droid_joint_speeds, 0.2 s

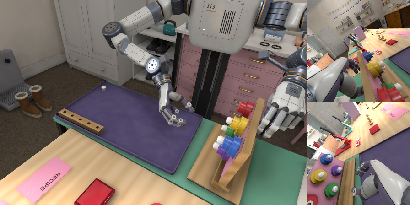R joints 58 41 -80 109 28 -32 138, 553 23 87, 6 95 -31, 91 -19 -38, 40, tips 14 20 124, 24 74 126, 6 75 126, -10 40 66, -21 39 60. L joints 111 64 -120 118 40 -42 80, 589 242 162, 28 -16 -95, -96 4 -29, 46, tips 15 -16 124, 26 -76 126, 7 -77 125, -10 -40 66, -21 -39 59. Torso joints 645. Base. Camera 1086 122 535, -73 -31 -60, -43 90 6

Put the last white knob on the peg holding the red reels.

[0.51, 0.56, -0.35, 0.35, 0.67, -0.25, -0.66, 0.59, 0.000, 0.000, 0.000, 0.000, 0.000, 0.000, 0.000, 0.000, 0.000, 0.000, 0.000, 0.000, 0.000, 0.000, 0.000, 0.00, 0.00, 0.00, -0.01, 0.01, 0.01, -0.01, 0.53, 0.000, 0.000, 0.000, -0.008, -0.002, -0.003, 0.000, 0.000, 0.000, 0.000, 0.000, 0.000, 0.000, 0.000, 0.000, -0.001, 0.000, -0.001, 0.00]
